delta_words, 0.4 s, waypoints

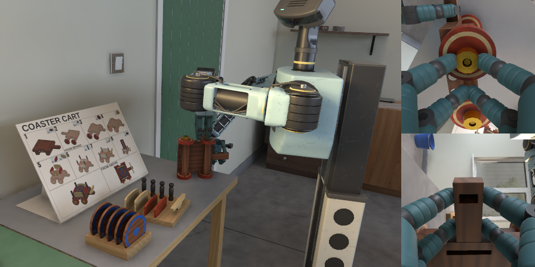R 100 457 1245, 21 0 -98, 0 -100 0, 19, tips 18 -17 130, 19 18 130, -19 18 130, -19 -17 130. L 28 366 1207, 1 100 0, 13 0 -99, 15, tips 19 15 130, 19 -17 130, -19 -5 131, -19 4 131. Base. Camera 533, 2 28 96, 100 -5 0

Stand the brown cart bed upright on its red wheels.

R right 0 tipaway 0 close 15t500526487i501460473m501461475r500540472 L away 1 cw 1 close 14t499477488i501536477m500535472r500465472 B500500500
